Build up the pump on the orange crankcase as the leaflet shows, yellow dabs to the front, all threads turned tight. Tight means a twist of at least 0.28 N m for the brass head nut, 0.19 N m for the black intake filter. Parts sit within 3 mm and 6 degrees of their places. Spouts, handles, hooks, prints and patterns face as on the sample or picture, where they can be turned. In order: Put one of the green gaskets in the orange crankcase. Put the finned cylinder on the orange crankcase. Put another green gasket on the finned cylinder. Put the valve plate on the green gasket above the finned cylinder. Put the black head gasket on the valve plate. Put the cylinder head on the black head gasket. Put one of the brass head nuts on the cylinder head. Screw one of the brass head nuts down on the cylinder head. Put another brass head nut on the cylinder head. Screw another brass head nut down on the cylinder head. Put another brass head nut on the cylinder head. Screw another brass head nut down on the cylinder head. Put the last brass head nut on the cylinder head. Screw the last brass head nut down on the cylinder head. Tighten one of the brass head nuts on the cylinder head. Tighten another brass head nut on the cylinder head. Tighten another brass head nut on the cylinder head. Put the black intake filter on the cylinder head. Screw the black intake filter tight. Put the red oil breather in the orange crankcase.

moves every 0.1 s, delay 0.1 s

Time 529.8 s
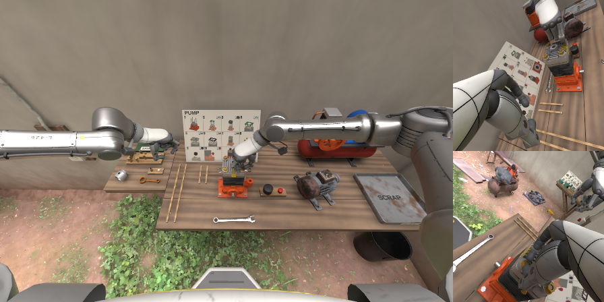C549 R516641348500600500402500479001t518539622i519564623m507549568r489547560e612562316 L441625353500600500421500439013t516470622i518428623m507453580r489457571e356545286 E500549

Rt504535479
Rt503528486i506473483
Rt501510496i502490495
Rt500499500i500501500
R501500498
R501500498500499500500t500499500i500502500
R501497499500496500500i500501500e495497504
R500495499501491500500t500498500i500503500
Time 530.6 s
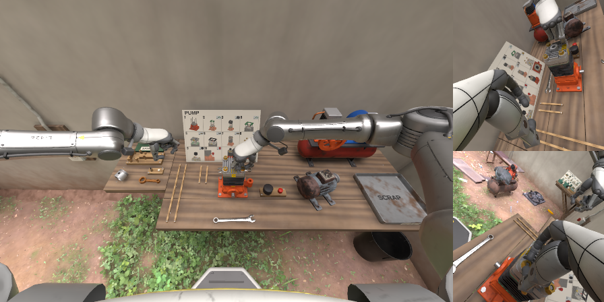C549 R516640348500600500402500479004t517537622i519566623m507549568r489547560e613562316 L441625353500600500421500439013t516470622i518428623m507453580r489457571e356545286 E500549

R500495499501476500500t499494500i499505500m500499504r500499503
R500498499500461500500t499495500i499504500m500498507r500499505
R499499499499452500500i499501500m500498508r500499506
R499500499499450500500m500500507r500499506e455507522
R499500499500449499500m500500505r500499505
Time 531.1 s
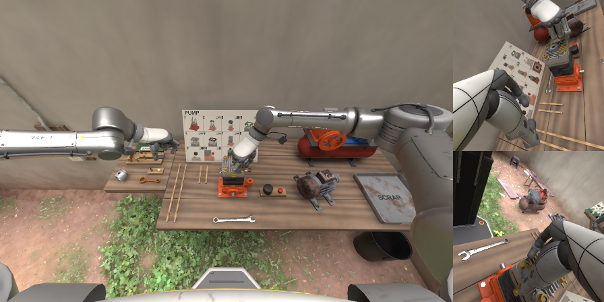C549 R516639348500600501423500436010t517532622i518570623m507547574r489546565e603563321 L441625354500600500421500439013t516470622i518428623m507453580r489457571e356545286 E500549

R500500498500450499500m499501504r500498504
R500501498500450499500e453502516
R500501498500453499500m500500501
R500500499500469499500
hold
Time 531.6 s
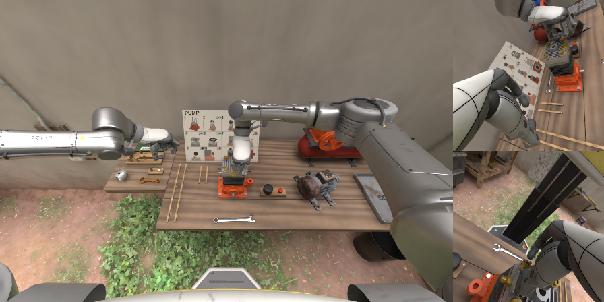C549 R516640348499600500499500400010t517532622i518570623m507547580r489543571e583565329 L441625353500600500421500439013t516470622i518428623m507453580r489457571e357545286 E500549

hold
R502499499501500499500
hold
R501499499t500502500i500499500
R501499499500506500500t501505500i501495500
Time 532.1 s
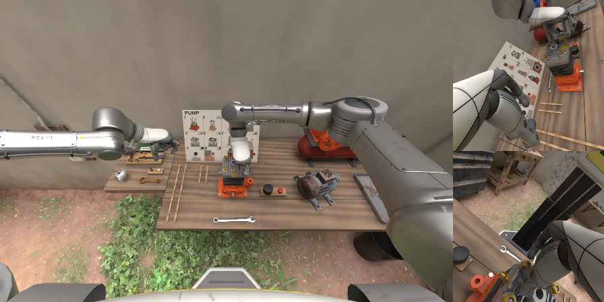C549 R516640348500600500510500400010t517532622i518570623m507547580r489543571e580564330 L441625353500600500421500439013t516470622i518428623m507453580r489457571e357545286 E500549

R501500499500511500500t501505500
R502500499500515500500t501506500i501495500e508500498
R502499499500515500500t500502500i500495500
R501499499500515500500t501507497i501493497
R501500499500514501500t502521490i504481488m500500497r500500498
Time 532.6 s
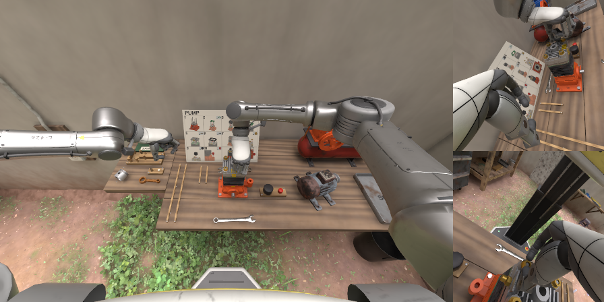C549 R516640348501600500492500400003t517537623i519565624m507547580r489543571e584564329 L441625353500600500421500439013t516470622i518428623m507453580r489457571e357545286 E500549

R501500499500509501500t504533482i507471478r500500497
R501500499500504500500t504536479i507470477m500500496r500500497
R501500499500502500500t505537479i508469477m500500497r500500497
R501500499500502500500t505536479i507469477m500500497r500500497
R501500498500505501500t505536479m500500497r500500497
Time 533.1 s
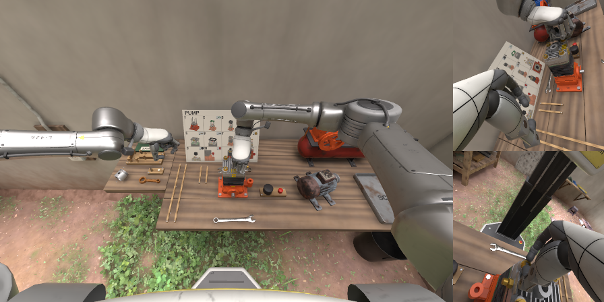C549 R516640348501600500477500403000t518539622i519563623m507547575r489543567e587565328 L441625353500600500421500439013t516470622i518428623m507453580r489457571e357545286 E500549

R502500498500509500500t504536479m500500497r500501497
R502500498500514500500t505536479m500500497r500501497
R502500498500517500500t505536479m500500497r500501497e512499496
R502500498500519501500t505536479m500500497
R502500498500519501500t505536478m500501498r500501498
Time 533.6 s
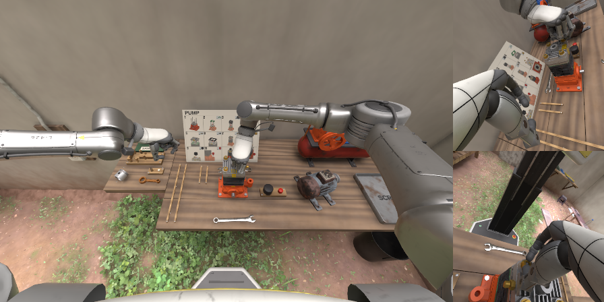C549 R516640348501600500460501408000t518539622i519564623m507547571r489544562e591565327 L441625353500600500421500439013t516470622i518428623m507453580r489457571e357545286 E500549

R502500498500519500500t505536478m500501498
R501500498500519500500t505535478i507468476m500502499r500502499
R501500498500520500500t505536478m500501499
R502500498500520501500t505536478
R502500498500519501500t505536478e516498492
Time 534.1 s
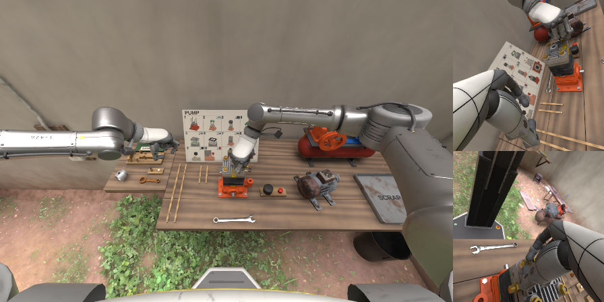C549 R516640348501600501432501426001t518539622i520564623m507549568r489547560e600564323 L441625353500600500421500439013t516470622i518428623m507453580r489457571e357544286 E500549

R501500498500519501500t505536478
R501500498500520500500t505535478
R501500498500520500500t505536478
R501500498500520501500t505536478
R501501498500520501500t505536478e512497493
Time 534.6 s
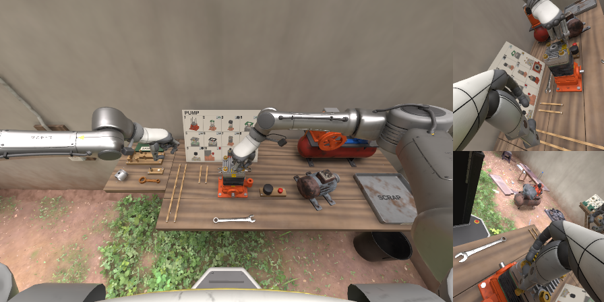C549 R516640348501600501412501453001t518539622i520564623m507549568r489547560e607563319 L441625353500600500421500439013t516470622i518428623m507453580r489457571e356544286 E500549

R501501498500520500500t505536478
R501501498500520500500t505536478
R501501498500520500500t505536478
R501501498500520501500t505536478
R501501498500521501500t505536478
